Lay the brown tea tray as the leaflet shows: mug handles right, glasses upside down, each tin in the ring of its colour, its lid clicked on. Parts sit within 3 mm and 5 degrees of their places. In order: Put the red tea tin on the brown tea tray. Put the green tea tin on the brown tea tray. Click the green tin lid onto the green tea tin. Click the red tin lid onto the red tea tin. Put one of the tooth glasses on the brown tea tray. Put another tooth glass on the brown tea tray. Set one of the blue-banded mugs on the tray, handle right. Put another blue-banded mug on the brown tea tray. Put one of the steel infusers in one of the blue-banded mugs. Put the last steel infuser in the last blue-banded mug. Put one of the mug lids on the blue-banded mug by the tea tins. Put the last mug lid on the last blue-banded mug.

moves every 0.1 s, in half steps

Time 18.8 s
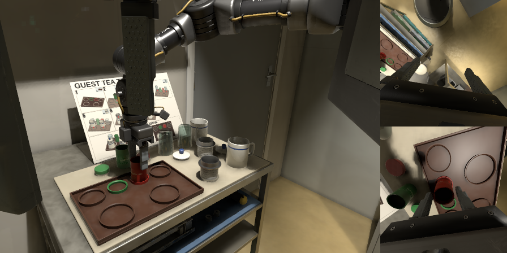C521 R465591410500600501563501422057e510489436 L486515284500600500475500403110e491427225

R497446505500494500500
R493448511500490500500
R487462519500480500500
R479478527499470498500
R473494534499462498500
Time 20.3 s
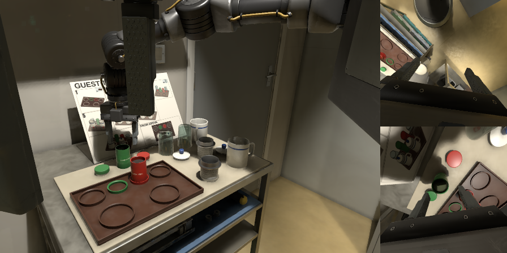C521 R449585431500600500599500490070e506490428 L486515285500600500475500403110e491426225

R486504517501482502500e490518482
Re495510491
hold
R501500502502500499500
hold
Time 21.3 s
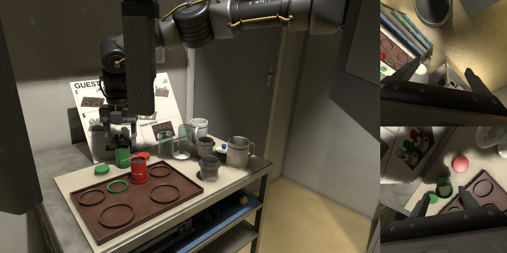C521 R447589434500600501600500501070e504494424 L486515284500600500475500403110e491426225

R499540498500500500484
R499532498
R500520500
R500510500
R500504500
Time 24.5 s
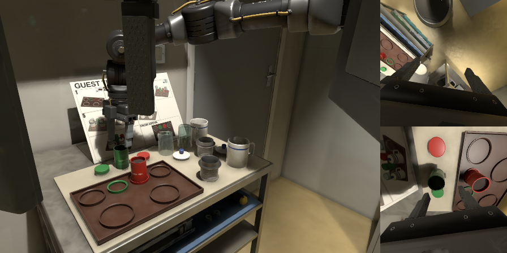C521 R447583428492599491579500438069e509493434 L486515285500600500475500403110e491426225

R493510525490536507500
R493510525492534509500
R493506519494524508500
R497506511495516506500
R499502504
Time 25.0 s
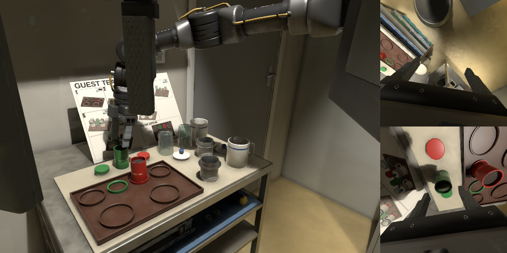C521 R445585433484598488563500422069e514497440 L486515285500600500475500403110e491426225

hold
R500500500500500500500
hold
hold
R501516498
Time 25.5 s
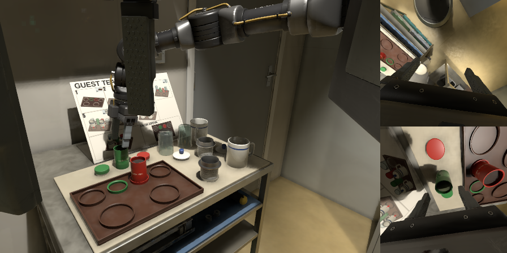C521 R445585433484598488563500422069e514497441 L486515284500600500475500403110e491426225

R501532498
R501544498
R498540499500500500484
R500532500
R500522500
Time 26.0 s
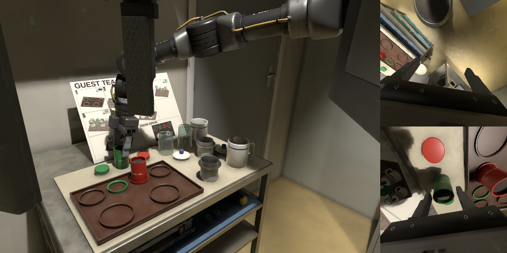C521 R446595432485598487563500422054e513503437 L486515284500600500475500403110e491426225

hold
R500502500
hold
R500500500500500500479
hold
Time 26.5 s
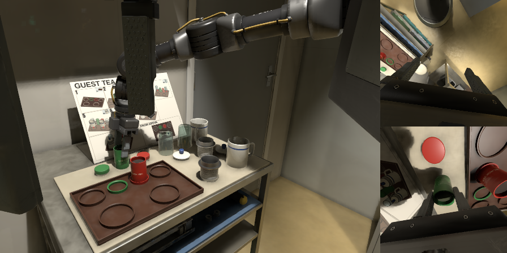C521 R445595432485598488563500422045e513504437 L486515284500600500475500403110e491426225

hold
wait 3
R500486500
R500470500
R501458498
R503460489
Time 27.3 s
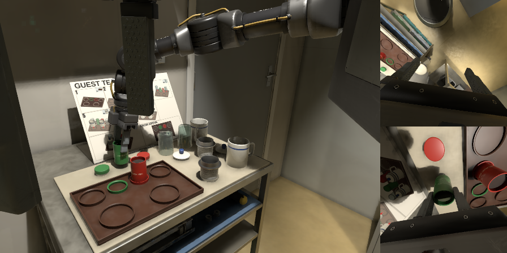C521 R445591432484598488563500422045e514501439 L486515285500600500475500403110e491426225

R506474467
R509488441
R514498410e500500500
R515500393e495502491
R518500388e488504483
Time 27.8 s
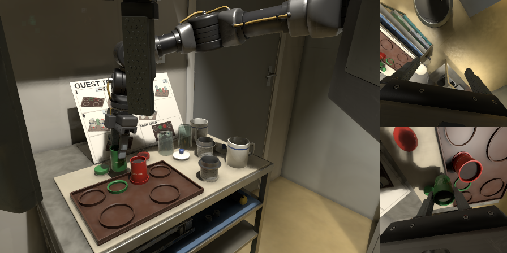C521 R448587416484598488563500422045e514499440 L486515285500600500475500403110e491426225

R518500394
R513500421
R508500450
R503500476
hold
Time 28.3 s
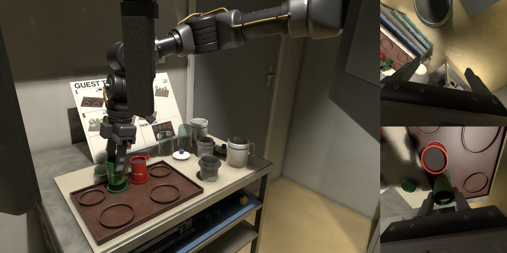C521 R450588399484598488563500422045e512501436 L486515284500600500475500403110e491426225

R502498499
hold
hold
R500510500
R499520498
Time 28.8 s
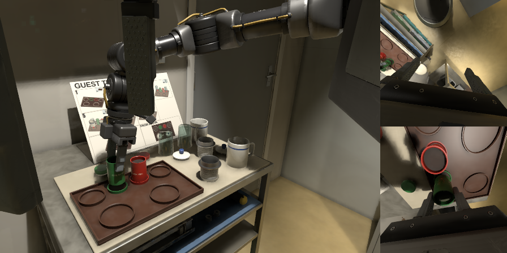C521 R451589399485598488563500422045e512501436 L486515284500600500475500403110e491426225

R501528498
R500524500
R500518500
R500512500
R500506500
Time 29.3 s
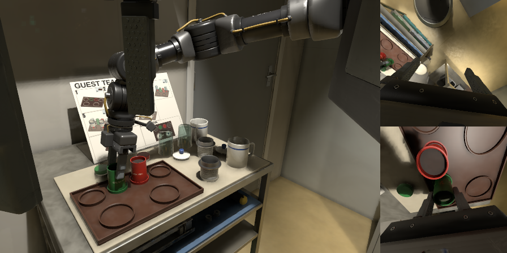C521 R451593398485598488563500422045e512505434 L486515285500600500475500403110e491426225

hold
hold
hold
R500502500500500500512
hold
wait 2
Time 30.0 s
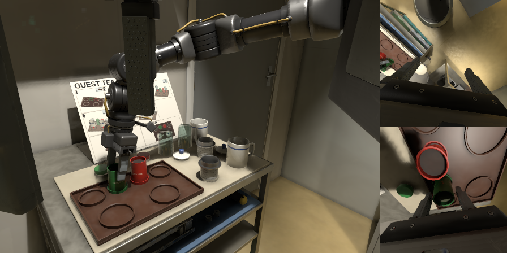C521 R451594398484598488563500422057e512505434 L486515284500600500475500403110e491426225

hold
R500498500
hold
hold
hold
R500484500
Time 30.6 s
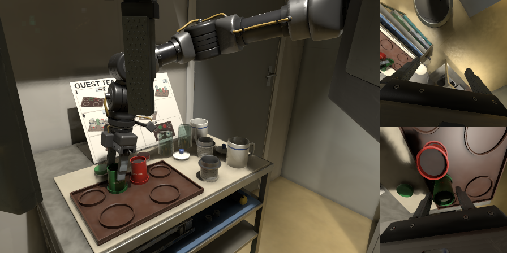C521 R451594398485598488563500422057e512505434 L486515284500600500475500403110e491426225

R501468502
R499448502500502500500
R497442505498504501513
R486452515499510502500
R476476530497516503500
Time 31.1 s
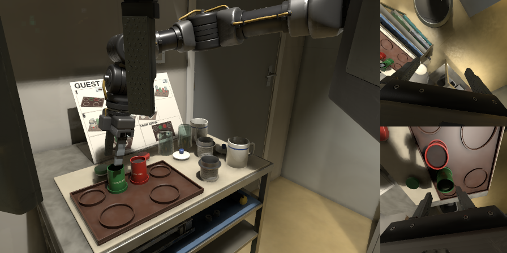C521 R449582400483598488559500420065e512499437 L486515284500600500475500403110e491426225

R464494547495524506500
R454502556494530508500
R451512559495534510500
R453524558495534512500
R455550558497532511500
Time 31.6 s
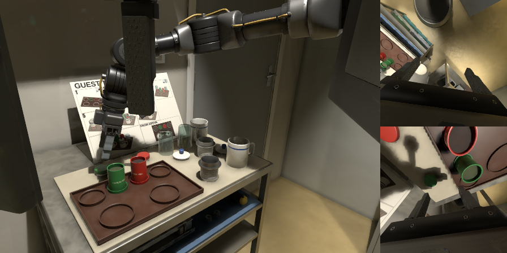C521 R438585414472595489536500407070e513501438 L486515285500600500475500403110e491426225

R458572553497528511500
R468572539498522507500
R479552527500516506500
R489526512
hold
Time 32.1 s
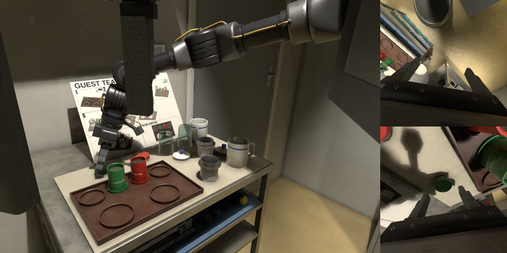C521 R432598422467594492523500403070e512510433 L486515285500600500475500403110e491426225

hold
hold
hold
R500516500
R502530499500500500484
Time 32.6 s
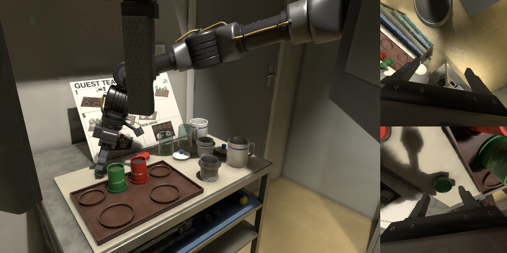C521 R432600422466594492523500403070e512511432 L486515285500600500475500403110e491426225

R504534499
R502524499
R502512501
R500504500
hold
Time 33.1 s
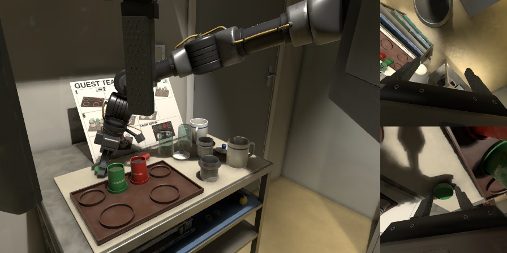C521 R432604422466594492523500403054e512514430 L486515284500600500475500403110e491426225

R500500500500500500479
hold
hold
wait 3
R500492500
R500482500e499482511
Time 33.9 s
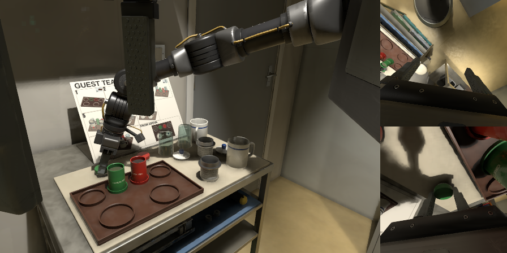C521 R432604422466594492523500403043e512514430 L486515284500600500475500403110e491426225

R501464498
R505450494500496500500
R516442483500490500500
R526438469499482498500
R536440455499476498500
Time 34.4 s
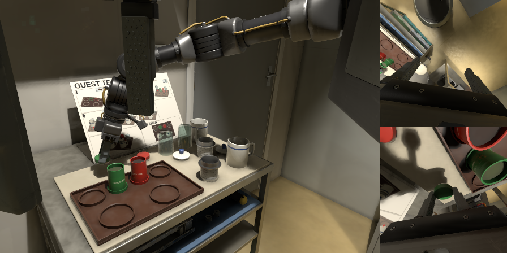C521 R436590418467594490530501405043e514506438 L486515285500600500475500403110e491426225

R542440445498470501500
R549448441500466500500
R549456441499466498500
R549474441499466498500
R544490445498470499500
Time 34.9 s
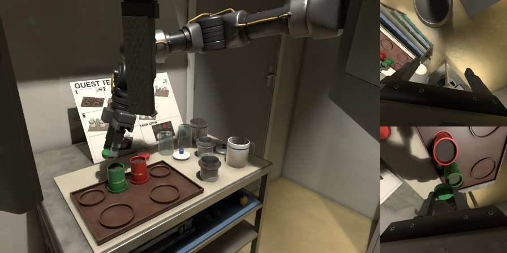C521 R447580404471594482555501417043e518501445 L486515284500600500475500403110e491426225

R533502458499476498500
R521502473500484500500e503496503
R510502486e501492502
Re501494502
hold
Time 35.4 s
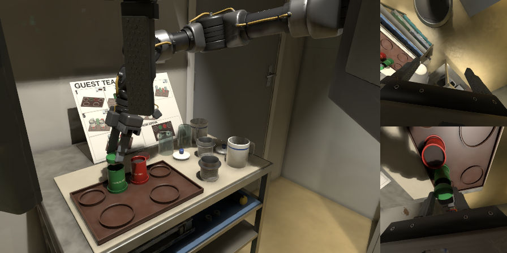C521 R451580399473594479563501422043e519500446 L486515284500600500475500403110e491426225

hold
hold
R498510501
R498520501
R500526500
R500524500
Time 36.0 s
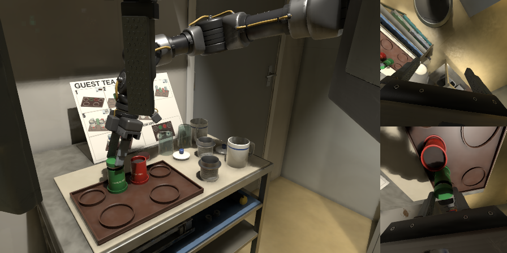C521 R451584399473594479563500422043e519502445 L486515284500600500475500403110e491426225

R500520500
R502514499
R500506500
hold
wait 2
R501512502
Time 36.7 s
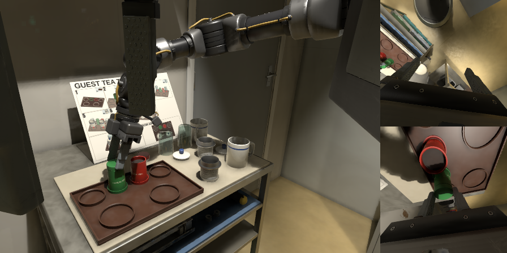C521 R451586399473594479563500422043e519503445 L486515284500600500475500403110e491426225

R501518502
R501522502
R501526502
hold
hold
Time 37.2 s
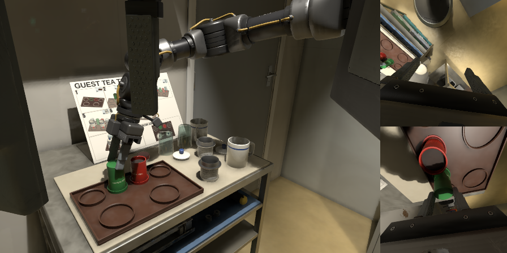C521 R451586399472593478563501422043e519504445 L487515284500600500475500403110e491426225

R501512502
R501500502
R501494502
R501488502
R500488500
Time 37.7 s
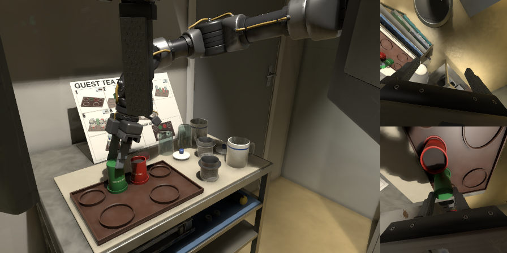C521 R451585399473594479563500422043e519503445 L486515285500600500475500403110e491426225

hold
hold
hold
hold
R500504500
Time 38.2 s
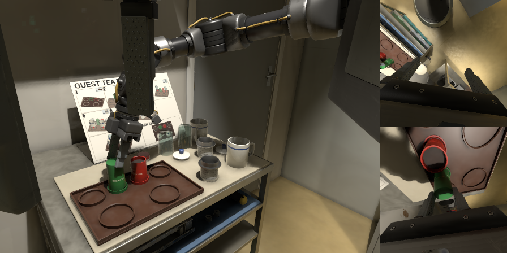C521 R450585399473594479563500422043e519503445 L486515285500600500475500403110e491426225

R502508499
R502508499
R500506500
hold
R500502500
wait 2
R500502500500500500514
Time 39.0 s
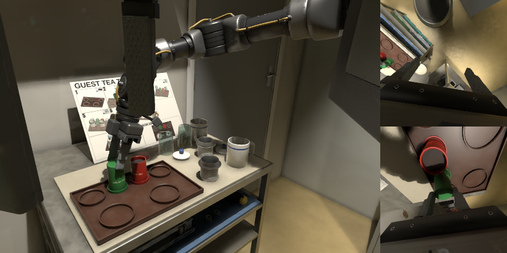C521 R451586399473594479563500422043e519504445 L486515284500600500475500403110e491426225

hold
hold
hold
hold
hold
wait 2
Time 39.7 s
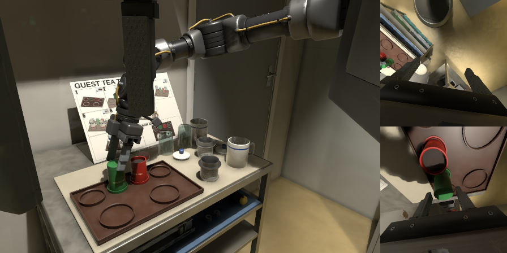C521 R451587399473594479563500422057e519504445 L486515284500600500475500403110e491426225

R500484500
R500472500500500500513
R501468504
R504478511501500498500
R509488535504500493500
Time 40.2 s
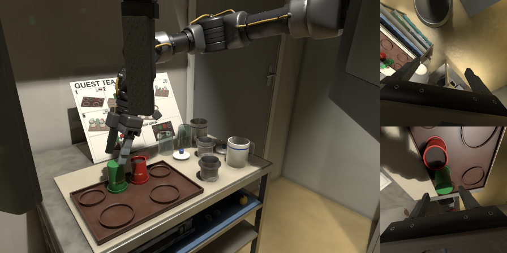C521 R451581400474594479563500422070e519501446 L486515284500600500475500403110e491426225

R515496562509500489500
R520502592512500484500
R526508611515500481500
R527518621517500480500e502478506
R529530621517500480500
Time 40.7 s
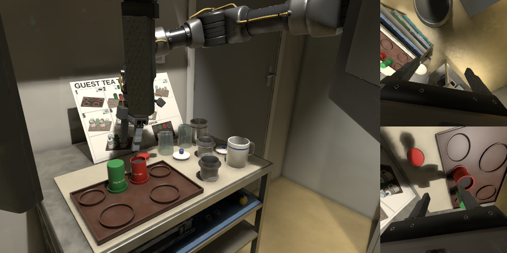C521 R456583422486598489563500422070e520497449 L486515285500600500475500403110e491426225

R528544617517500480500
R525552607515500481500
R519556582512500486500
R512552553508500491500
R507542523505500496500
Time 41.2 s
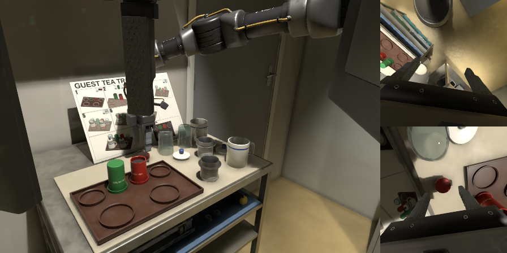C521 R461596445500600499563499422070e517500444 L486515285500600500475500403110e491426225

R503528510
R500514500
hold
hold
hold
R502516499
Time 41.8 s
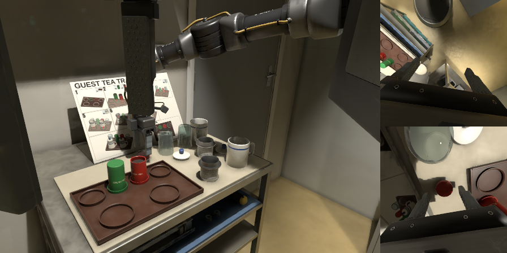C521 R462598446500600500563500422070e517503442 L486515285500600500475500403110e491426225

R503528497500500500484
R503534497
R499524498
R500514500
hold
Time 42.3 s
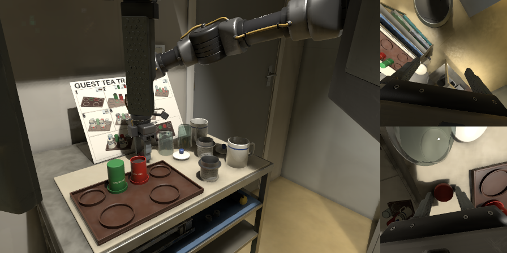C521 R462604445500600500563500422054e516507440 L486515285500600500475500403110e491426225

hold
R500500500500500500479
hold
hold
hold
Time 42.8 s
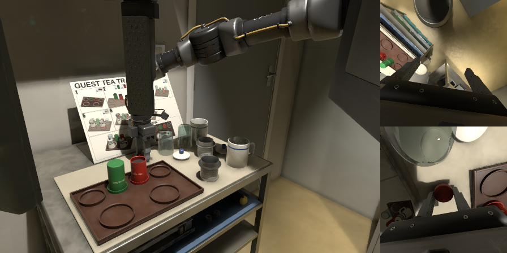C521 R462604445500600500563500422044e516507439 L486515284500600500475500403110e491426225

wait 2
R500486500500500500490
R500468500
R501438496
R502418487
R504404465e509434531
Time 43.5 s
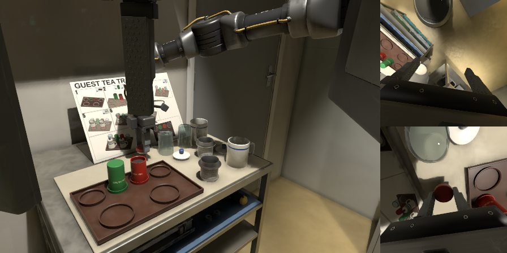C521 R462594444500600500563500422044e518500444 L486515285500600500475500403110e491426225

R506410438e501426516
R507432406e491434499
R510462388e482460483
R512488381e476474470
R510500390e472488465
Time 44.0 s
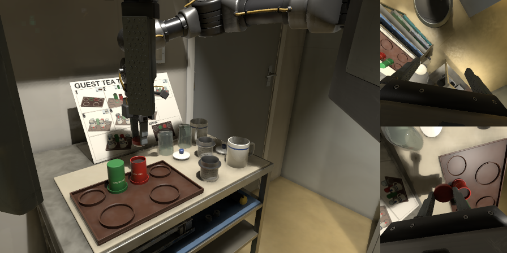C521 R463580422500600500563501422044e515487444 L486515284500600500475500403110e491426225

R508508418e480496469
R504506446
R503502474
hold
hold
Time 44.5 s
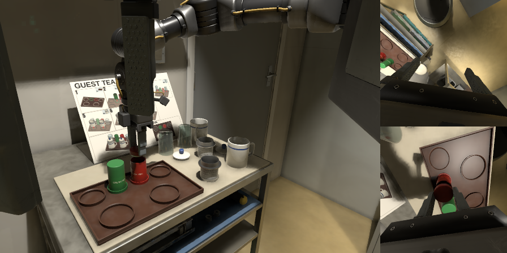C521 R465581410500600500563500422044e512487439 L486515285500600500475500403110e491426225

R500500500
hold
R500506500
R500516500
R502524499
R500526500
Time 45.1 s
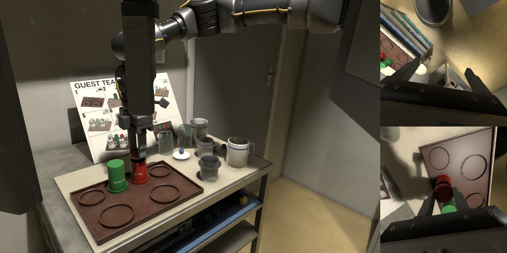C521 R465583410500600500563500422044e512489439 L486515284500600500475500403110e491426225

R500522500
R500516500
hold
R500504500
hold
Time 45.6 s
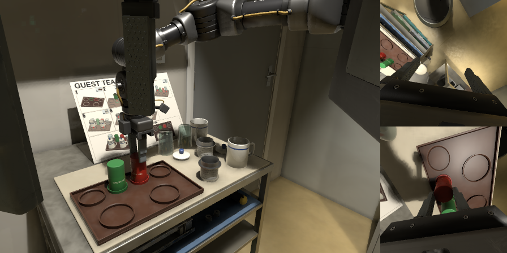C521 R465587410500600500563500422044e511491438 L486515284500600500475500403110e491426225

hold
R500512500
R500518500
R502522501
R502526501
hold
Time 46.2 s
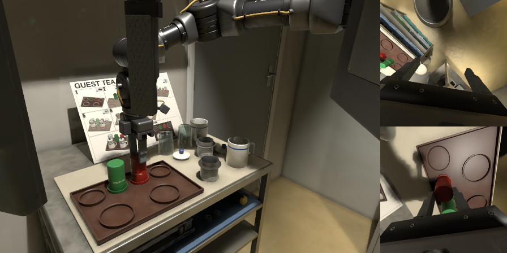C521 R465587410499600500563501422044e511492438 L487515284500600500475500403110e491426225

R501524502
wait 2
R501512502
R501500502
R501494502
R500488500
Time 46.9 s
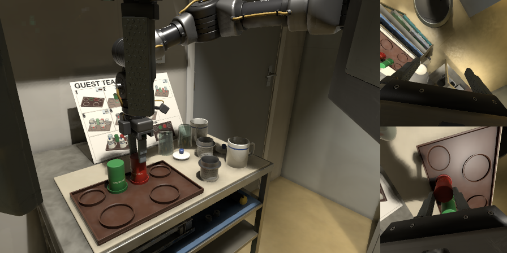C521 R464587410500600500563500422044e512491438 L486515285500600500475500403110e491426225

hold
hold
R502498499
hold
hold
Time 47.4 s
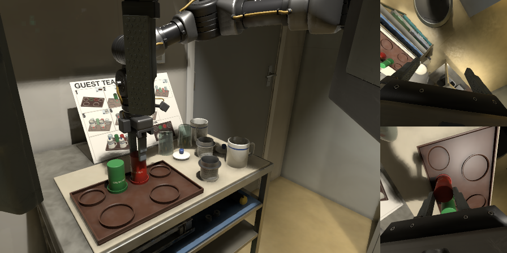C521 R465586410500600500563500422044e512491438 L486515284500600500475500403110e491426225

hold
hold
R502502499
R502506499
R500508500
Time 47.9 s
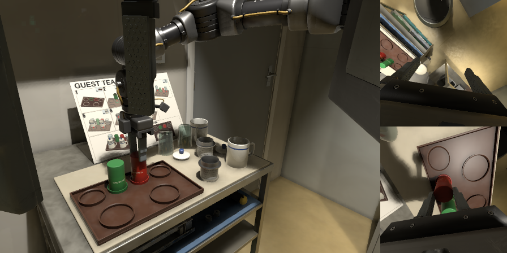C521 R465586410500600500563500422044e512491438 L486515284500600500475500403110e491426225

R500508500
hold
hold
hold
hold
R500500500500500500513
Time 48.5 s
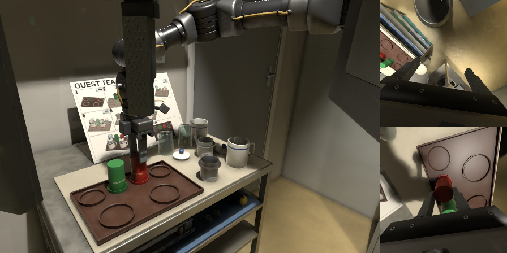C521 R465587410500600500563500422044e512492438 L486515284500600500475500403110e491426225

hold
hold
hold
hold
hold
R500486500
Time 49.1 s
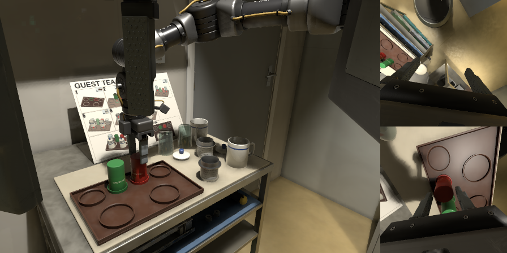C521 R465587410500600500563500422057e512492438 L486515284500600500475500403110e491426225

R500472500500500500521
R501468504
R505476509
R509486529497500503500
R516496552495500506500
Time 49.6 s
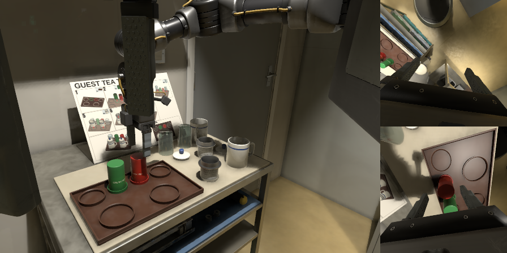C521 R466581414498600499563500422078e514488441 L486515284500600500475500403110e491426225

R524500578494500506500e552494566
R531502595494500506500e562492571
R533500601492500509500e575492575
R534500603493500511500
R533498601493500511500
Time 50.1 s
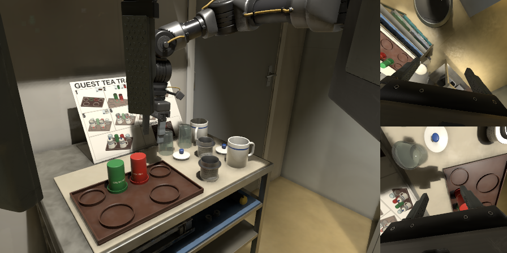C521 R473581437491599493563500422078e529487459 L486515285500600500475500403110e491426225

R534500603492500509500
R530500597492500509500
R528500590494500508500
R521500569495500506500
R516500545497500505500
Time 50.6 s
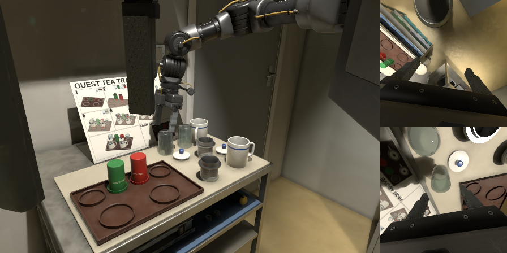C521 R480582458485598488563500422078e545488470 L486515285500600500475500403110e491426225

R506500519499500502500
hold
hold
hold
hold
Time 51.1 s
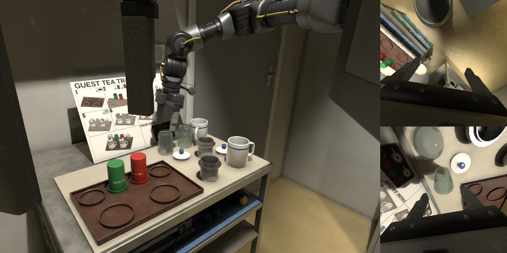C521 R480582459485598488563500422078e547488470 L486515284500600500475500403110e491426225

R502516499
R503532497
R503544497e492516494
R499542498500500500484
R498532501
